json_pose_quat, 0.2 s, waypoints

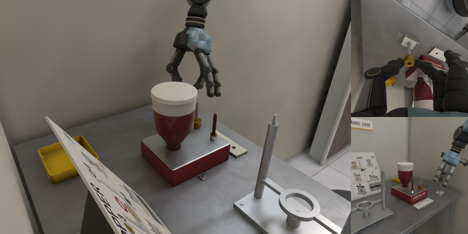R 728 -211 921, 18 29 -94, -77 63 5, 24, tips 0 -25 175, 30 95 177, 0 22 177, -30 94 176. Camera 911 572 1268, -16 -85 -50, -98 18 1
{"arm": {"position": [0.728, -0.211, 0.921], "rotation": [0.145, -0.419, 0.891, 0.097], "gripper": 0.024, "thumb": [0.000, -0.025, 0.175], "index": [0.030, 0.095, 0.177], "middle": [0.000, 0.022, 0.177], "ring": [-0.030, 0.094, 0.176]}}

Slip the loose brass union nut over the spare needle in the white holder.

{"arm": {"position": [0.728, -0.210, 0.901], "rotation": [0.137, -0.421, 0.893, 0.083], "gripper": 0.009, "thumb": [0.000, -0.015, 0.172], "middle": [0.000, 0.006, 0.172], "ring": [-0.030, 0.095, 0.176]}}
